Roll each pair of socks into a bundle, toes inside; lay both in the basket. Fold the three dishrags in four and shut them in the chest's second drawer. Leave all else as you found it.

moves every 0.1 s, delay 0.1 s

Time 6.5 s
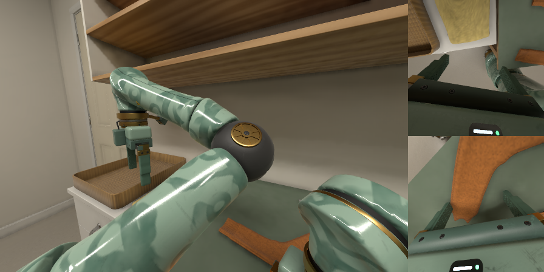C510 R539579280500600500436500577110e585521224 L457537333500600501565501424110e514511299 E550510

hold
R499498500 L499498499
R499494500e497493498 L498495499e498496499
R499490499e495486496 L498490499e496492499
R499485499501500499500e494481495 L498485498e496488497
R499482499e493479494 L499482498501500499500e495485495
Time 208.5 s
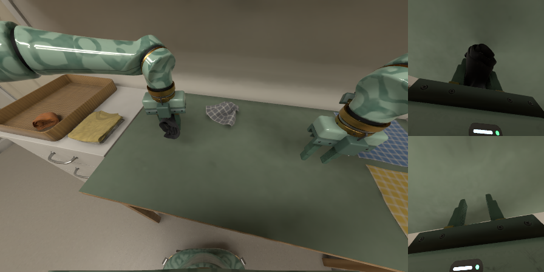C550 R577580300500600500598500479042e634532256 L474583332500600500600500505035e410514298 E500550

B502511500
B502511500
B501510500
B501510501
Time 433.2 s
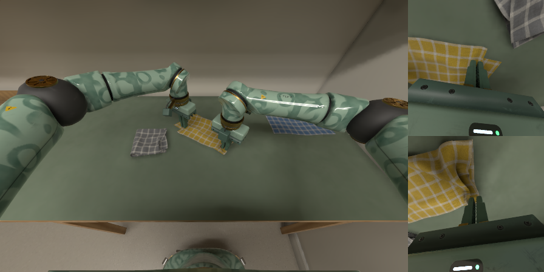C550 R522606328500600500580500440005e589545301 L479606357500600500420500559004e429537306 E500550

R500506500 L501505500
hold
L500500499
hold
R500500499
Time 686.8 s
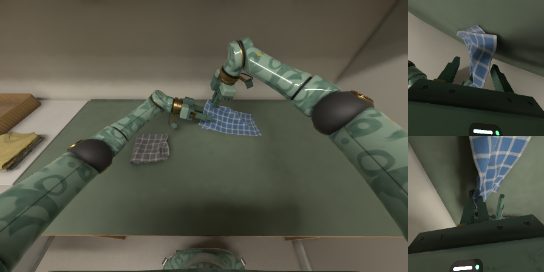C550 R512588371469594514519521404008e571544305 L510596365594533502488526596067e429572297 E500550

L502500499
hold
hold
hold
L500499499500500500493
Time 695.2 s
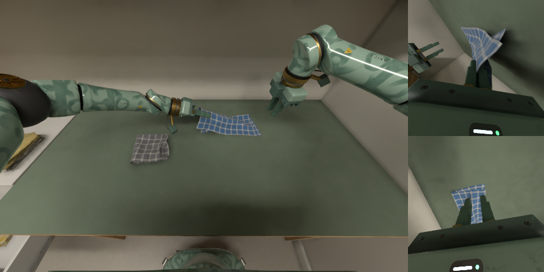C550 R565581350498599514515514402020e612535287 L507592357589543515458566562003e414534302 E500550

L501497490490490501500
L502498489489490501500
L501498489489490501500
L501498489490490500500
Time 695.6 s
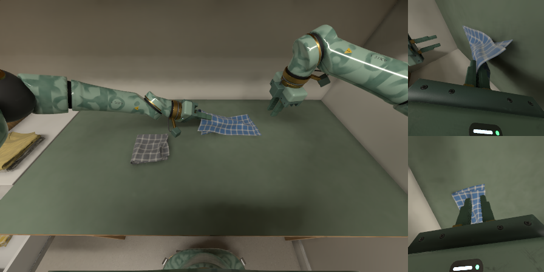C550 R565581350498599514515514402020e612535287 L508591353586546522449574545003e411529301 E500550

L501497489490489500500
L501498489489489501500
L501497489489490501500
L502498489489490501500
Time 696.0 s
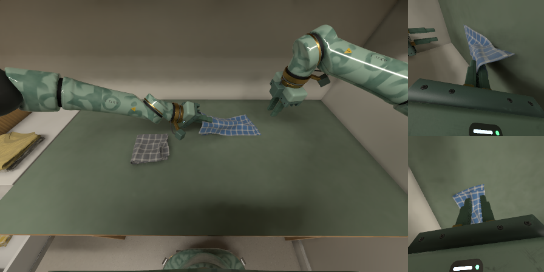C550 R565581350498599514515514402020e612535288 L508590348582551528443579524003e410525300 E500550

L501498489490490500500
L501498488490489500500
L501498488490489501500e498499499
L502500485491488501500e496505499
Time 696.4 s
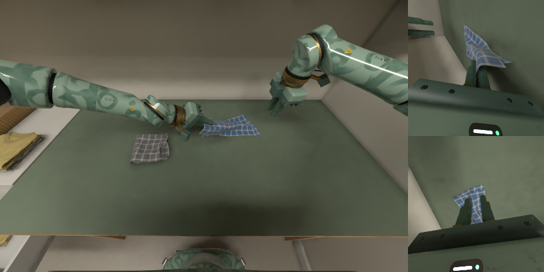C550 R565581350498599514515514402020e612535288 L508590344577555532441580503003e409522300 E500550

L503503481492488501500e493513499
L502503481493487501500e495515500
L502503480493487501500e499514501
L503503480492486501500e502512502
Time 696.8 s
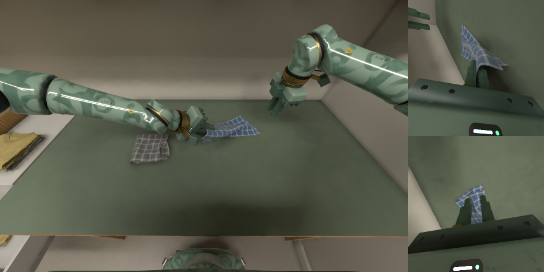C550 R565581350498599514515514402020e612535288 L509590337570561538441579483003e407526299 E500550

L503503480492486502500
L502503480493487502500
L500504480494488502500
L494506481495492502500
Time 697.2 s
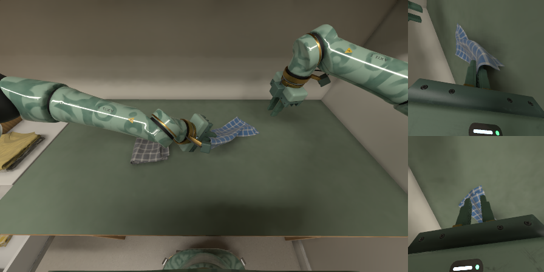C550 R565581350498599514515514402020e612535288 L510592329560566544445575463003e409530300 E500550

L489507482496495503500
L486508482497497503500
L486509482498497503500
L486509482497497503500
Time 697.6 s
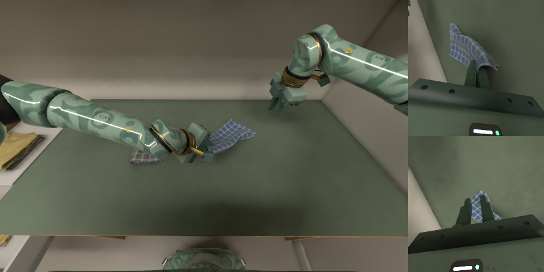C550 R565581350498599514515514402020e612535287 L507594321554571546446570454003e408531300 E500550

L486508482497497503500
L485508482497498503500
L484507483498499503500
L484507484498500503500
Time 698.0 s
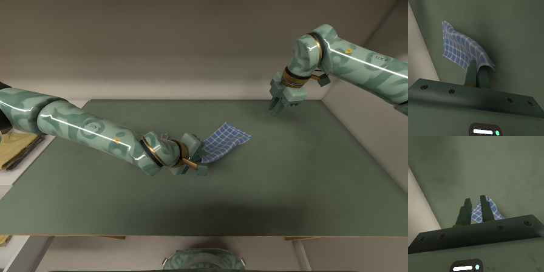C550 R565581350498599514515514402020e612535287 L500598314549575545445567449003e406533299 E500550

L484507484498500503500
L484507484497500503500
L486506486
L492503492
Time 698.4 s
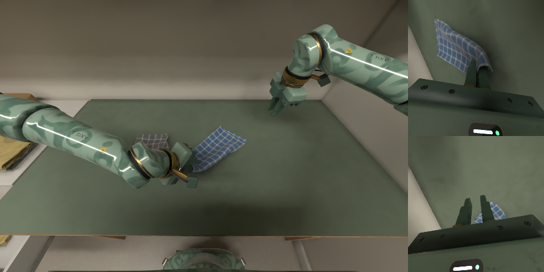C550 R565581350498599514515514402020e612535287 L494601307546578543443563447003e401534296 E500550

L497501497
hold
hold
hold
R504500492499500500500 L501495500498498502500
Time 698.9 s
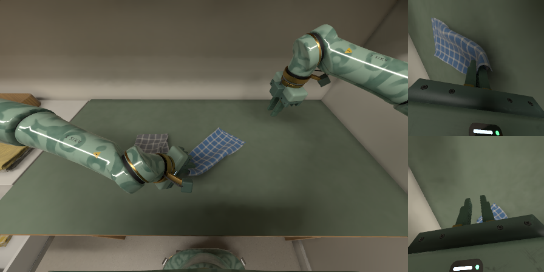C550 R565581350498599514515514402020e612535287 L491602305546578542442562447003e399534295 E500550

R507500485 L502491500497497503500
R510500481499500500500 L502489500496496504500
R509500481498500500500 L502489500496496504500
R508500482 L502489501496496504500
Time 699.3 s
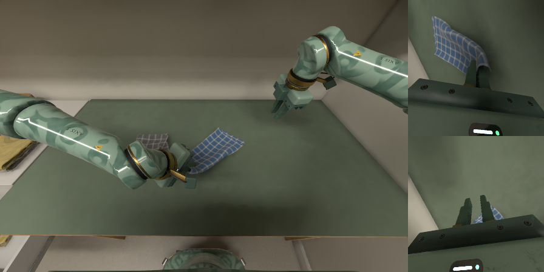C550 R567581345498599513515513402020e615535284 L492599306541581541442558443003e402530297 E500550

R508500482498500499500 L502489501496496503500
R509500481498500499500 L502489500496496503500
R509500481498500500500 L502489500496496504500
R509500481498500500500 L503488502495497505500
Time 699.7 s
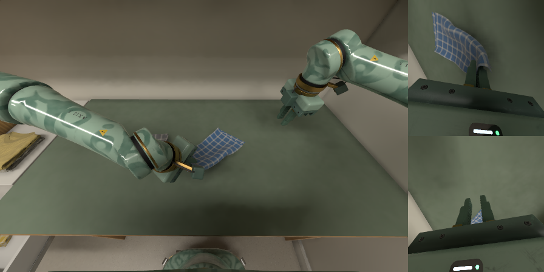C550 R571581338499599510515510402020e620535279 L493595306535586538443552436003e407522298 E500550

R509500481498500500500 L505488504494499505500
R508500481498500500500 L505488505494500505500
R508500482498500500500 L505487505493500506500
R509500482498500499500 L506487505493500506500
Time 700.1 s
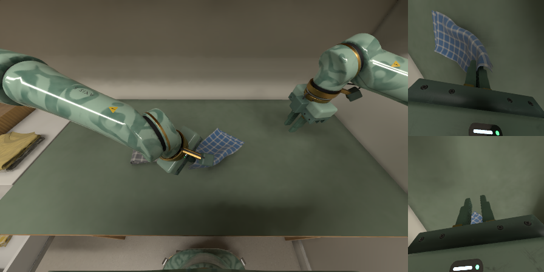C550 R575581330498600508515508401020e625535274 L494590308527591532441542431003e412514299 E500550

R509500482 L506487505493500506500
R508500481498500500500 L505488505493500505500
R508500481498500500500 L506488505493500505500
R509500481498500500500 L507489506493501506500
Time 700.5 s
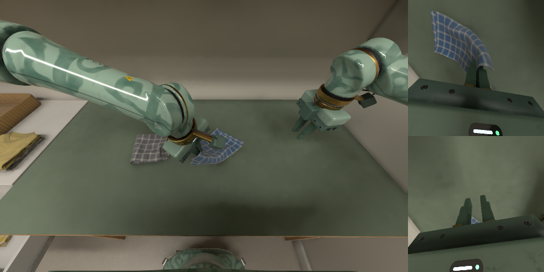C550 R578582323499600506515506401020e628535268 L497585310519595523439530427003e417508299 E500550

R509500482498500500500 L508490507493501506500
R509500482498500499500 L508490508493500506500
R508500482498500499500 L508490508493500506500
R509500481 L508491508494500505500
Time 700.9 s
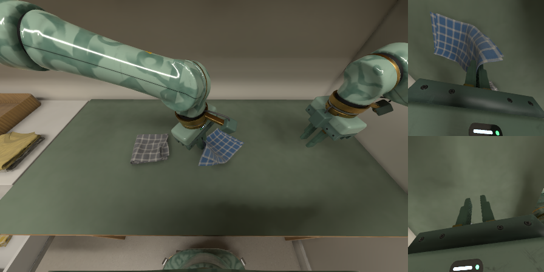C550 R582582315499600503515503401020e632535262 L500581313511599513436517425003e424506300 E500550

R509500481498500500500 L508491508494500505500
R508500482 L508491508493500506500
R507500483498500500500 L508491507494500506500
R505500489 L505494504496500503500
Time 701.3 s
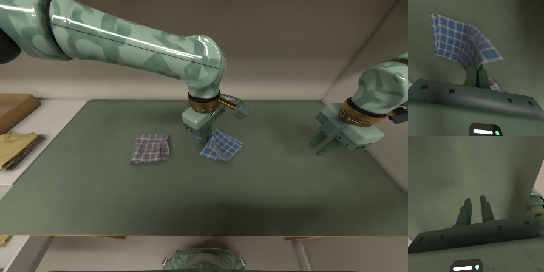C550 R585582307500600501515501401020e634534255 L503577317503600503435504424003e432505301 E500550

L502497501499500501500
hold
L499500500
hold
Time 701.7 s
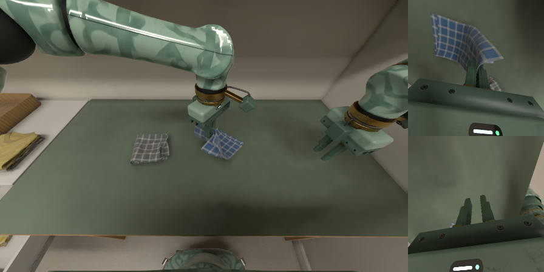C550 R587582305500600500515500401020e635534252 L505576318500600500435500424003e436504301 E500550

hold
hold
L499500500
hold
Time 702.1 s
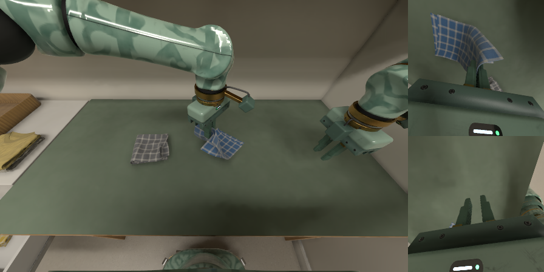C550 R587582305500600500515500401020e635534252 L505576318500600500435500424003e436504301 E500550

hold
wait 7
Le498508504
Le494523508
Le491536511
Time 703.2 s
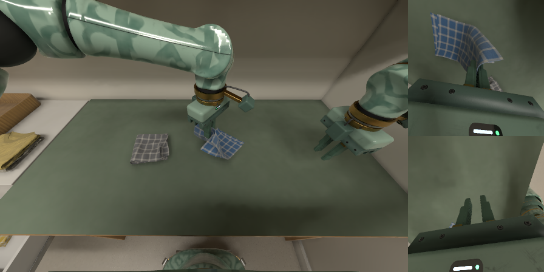C550 R587582305500600500515500401020e635534252 L504575318500600500435500424003e435505301 E500550

R500499499 Le494538510
L499501499e496538508
Le500540507
Le503536505
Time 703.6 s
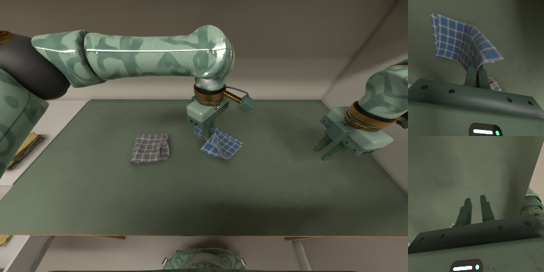C550 R587582305500600500515500401020e635534252 L504576318500600500435500424003e432521305 E500550

L499501500
hold
hold
hold
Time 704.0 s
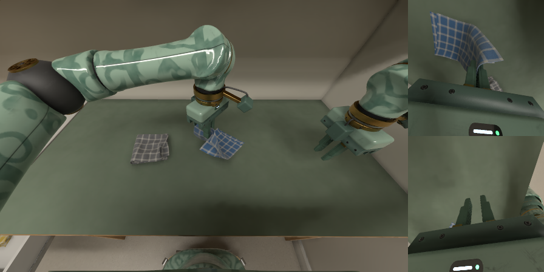C550 R587582305500600500515500401020e635534252 L504576318500600500435500424003e433530306 E500550

hold
hold
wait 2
R499500500
R498500501 L498499499 B500500498
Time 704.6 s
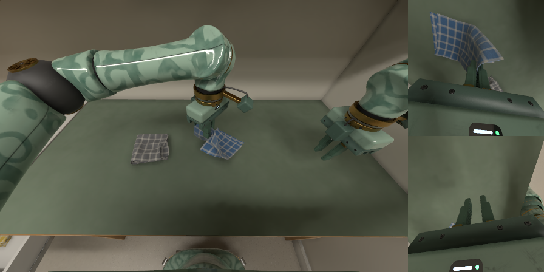C550 R587582305500600500515500401020e635534252 L504576318500600500435500424003e433530306 E500550

R497499502500499500500 L496499500500499501500 B500500496
R496499503 L495499500 B500500494
R495499504500499500500 L494500500499498500500 B500500493
R493500505500498500500 L492500500 B499499491
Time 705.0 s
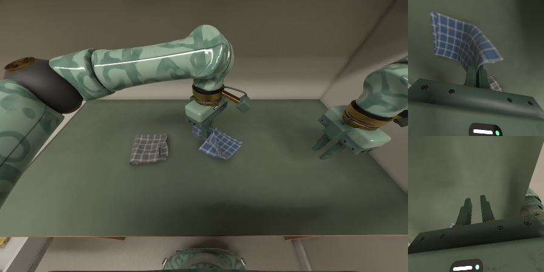C550 R585582306500600500516500401020e635534254 L503576318499600500436500423003e432529306 E500550

R491500506500497500500 L490499500500498500500 B499499490
R490500506 L490499499500498500500 B500500488
R489499508500497500500 L488499499500497500500 B500500486
R487499509500497500500 L486500500500496500500 B499499485
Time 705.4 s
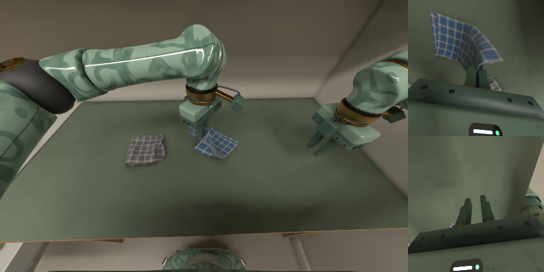C550 R582582308500600499519499402020e633535258 L499576318500600500438500421003e428529306 E500550

R487499509501497500500 L486500499500496501500e486502497 B499499484
R486499509501496500500 L485499499500497501500 B499499482
R484500511500496500500 L483500499500497501500 B499499480
R483500512500496500500 L482500499499496500500 B499499480
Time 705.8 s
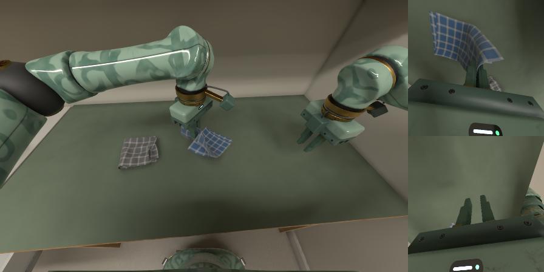C550 R577582312500600500524500403020e630535265 L494576319500600500442500418003e422530305 E500550

R482499511500496500500 L482499499499495500500 B500500479
R481499511500495500500 L481499498500495500500 B499500478
R479499511500495500500 L479500498500495500500 B499499476
R479500511501495500500 L479500497500495501500 B499499476
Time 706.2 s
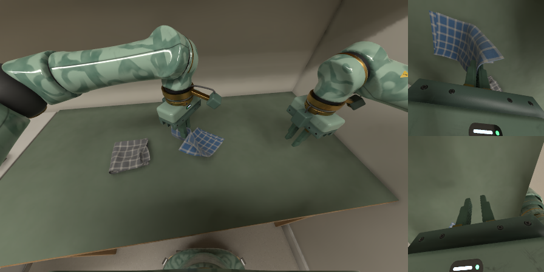C550 R569582317500600499530499405020e625535273 L486576318500600500448500415003e415529302 E500550

R480500511501495500500 L480499497500495501500 B499499476
R478500512500495500500 L479499497500495500500 B499499475
R477499511500495500500 L478499496500495500500 B499499475
R478499510500495501500 L479499495500495500500 B499499475
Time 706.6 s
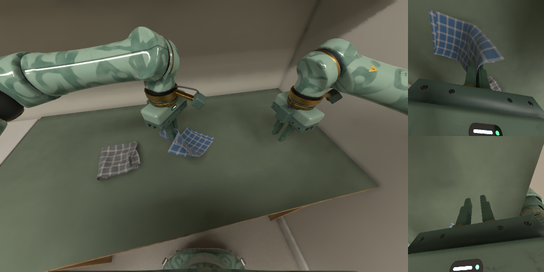C550 R560582323501600499537499407020e618535281 L477576317500600500454500411003e407529299 E500550

R478499510501495501500 L479500495499495500500 B499499475
R477499509501495500500 L479499495499495501500 B499499474
R477499509500495500500 L479499495500495501500 B499499475
R477499509500495500500 L479499494500495500500 B499499475
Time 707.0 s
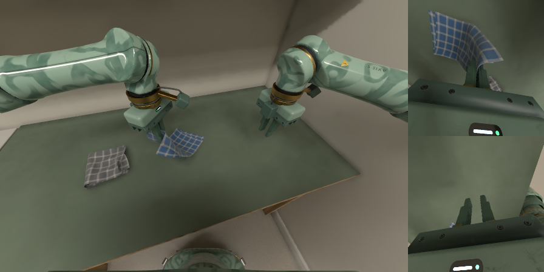C550 R551582327500600500544500410020e611535288 L468576316500600499461499408003e399529295 E500550

R477499508500495500500 L480500493500495500500 B499499476
R477500507501495500500 L481500494500495500500 B499499476
R478500506501495500500 L481500494500496500500 B499499477
R480500506500496500500 L482499493499496500500 B499499478
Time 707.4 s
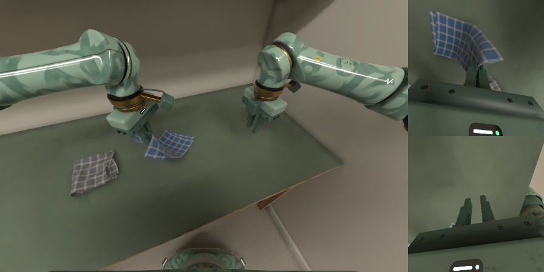C550 R541582331500600500550499413020e603534294 L460576313500600500468500405003e391528289 E500550

R480499505500496501500 L483499493499496501500e487503489 B499499479
R481499505500496501500 L484500493500496501500 B499499480
R482499505500496500500 L485500494500496500500 B499499481
R483499504500496500500 L486499494500496500500 B500499482
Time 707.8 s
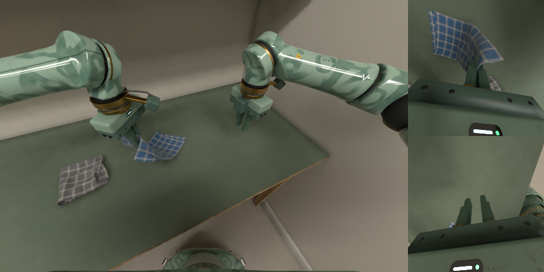C550 R533582333500600499555500417020e595534298 L453576311500600500473499404003e385529284 E500550

R484499503501497500500 L487499494500496500500 B500500483
R486500503501497500500 L489500495500497501500 B499500485
R487500502 L489500495499498500500 B499500487
R488499501500498500500 L491499495500498500500 B500499489
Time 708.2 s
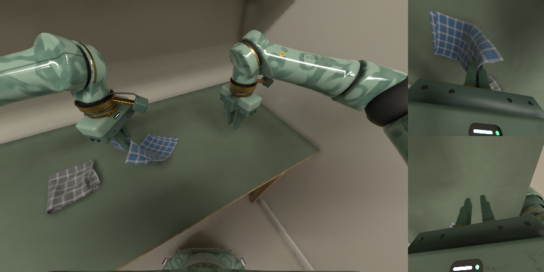C550 R526582335500600500559500420020e589534301 L447576309500600500478500402003e381529279 E500550

R490499501500498500500 L492499496500498500500 B500499490
R492499501500498500500 L494500497500498500500 B500499491
R494499501 L495500496 B499500493
R495499500500499501500 L496499497500499500500 B499500495
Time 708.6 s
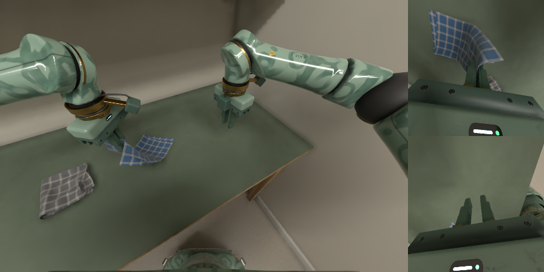C550 R522582336501600500562499421020e585533302 L444576307500600500481500402003e378529276 E500550

R497500500 B500500497
hold
R500500500 L500500500
hold
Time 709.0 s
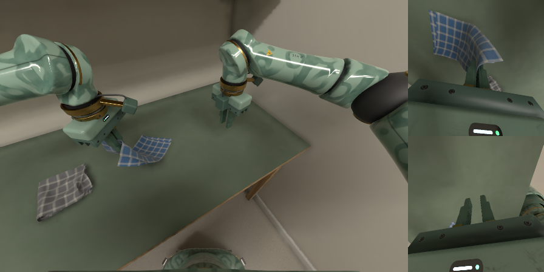C550 R520582336500600500562500422020e584533303 L443576307500600500482500402003e377530275 E500550

hold
hold
hold
hold
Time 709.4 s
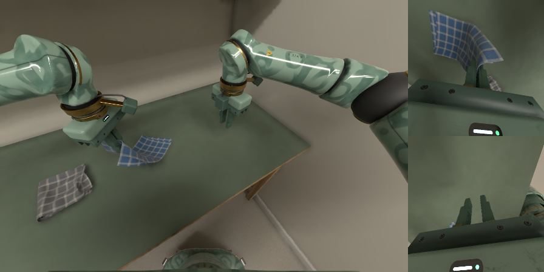C550 R520582336500600500562500422020e584533303 L443576307500600500482500402003e377530275 E500550

hold
hold
L502500505497500501500
L503501511494500501500
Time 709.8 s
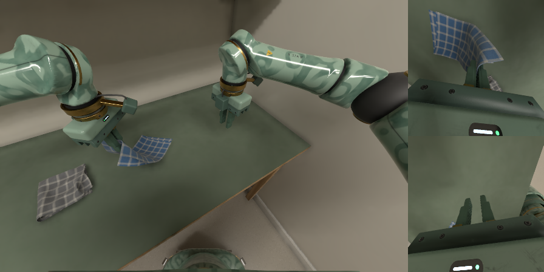C550 R520582336500600500562500422020e584533303 L443576307500600500482500402003e377530275 E500550

L504501514493500501500
L504501513494500501500
L503501512494500501500
L503502512493500501500
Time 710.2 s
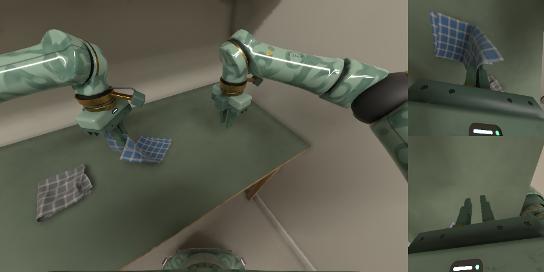C550 R520582336500600500562500422020e584533303 L444577312498600491482490402003e382529281 E500550

L503505512493500501500
L503508512493500501500
L502510512494500502500
L502510511494500502500
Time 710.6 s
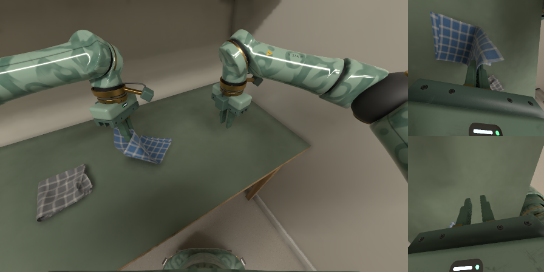C550 R520582336500600500562500422020e584533303 L445579317497598480482480404003e387529286 E500550

L502510511493500501500
L502510510493500501500
L502511508494500501500
L502512506496500501500
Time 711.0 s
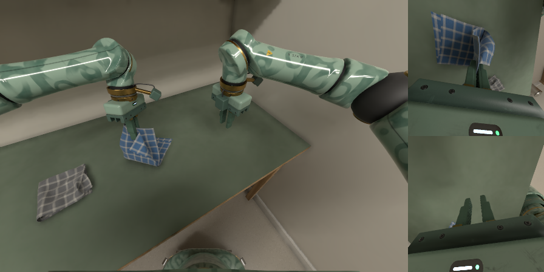C550 R520582336500600500562500422020e584533303 L446583322495595470483470406003e393531291 E500550

L502512506496500501500
L501511506496500501500
L501511505496500501500
L501512505496500501500
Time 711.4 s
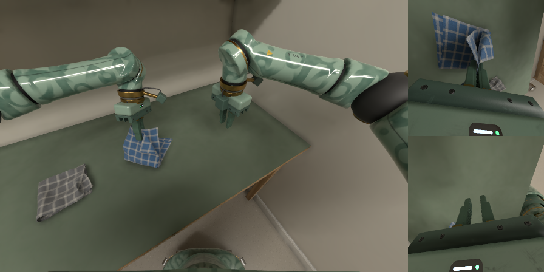C550 R520582336500600500562500422020e584533303 L447588325493593464484463408003e398534294 E500550

L501512506495500500500
L501511505495500500500
L500507503
hold
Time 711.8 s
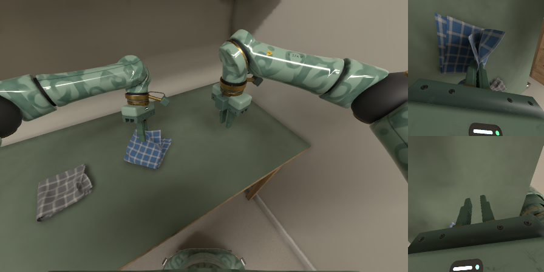C550 R520582336500600500562500422020e584533303 L447594328493590457484457411003e402537297 E500550

L500499499
hold
hold
hold
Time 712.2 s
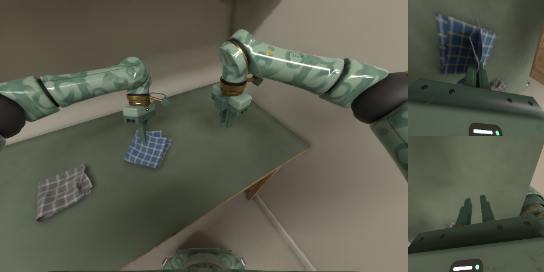C550 R520582336500600500562500422020e584533303 L447594328492590457484456411003e403537297 E500550

hold
hold
hold
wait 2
L500502501499501500500
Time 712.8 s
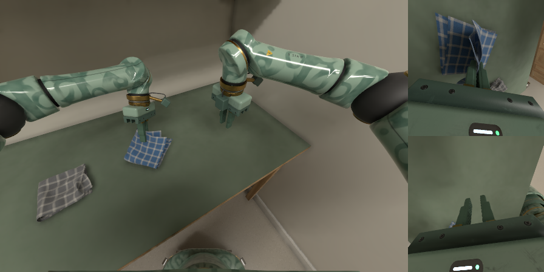C550 R520582336500600500562500422020e584533303 L447594328492590457484456411003e403537297 E500550

L500505503498503500500
L500506504497503499500
L500506504497503499500
L500506503498503499500
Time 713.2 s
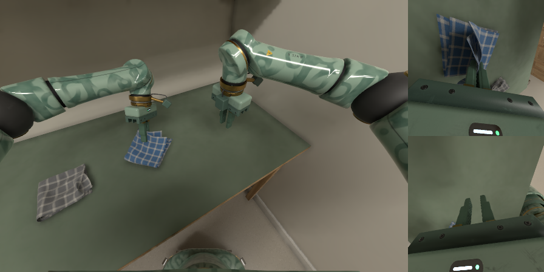C550 R520582336500600500562500422020e584533303 L447596329492589454481454414003e405538298 E500550

L501506503498503499500
L501506503498502499500
L501507502497502500500
L501508502
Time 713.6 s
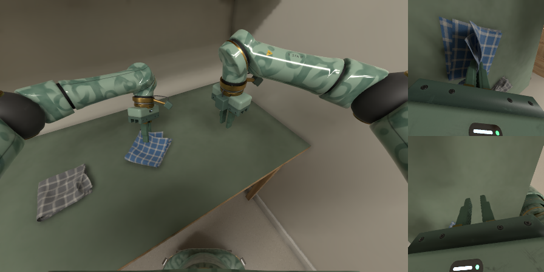C550 R520582336500600500562500422020e584533303 L447599331491587452477451416003e408540300 E500550

L501507502498501500500
hold
L500501500
hold
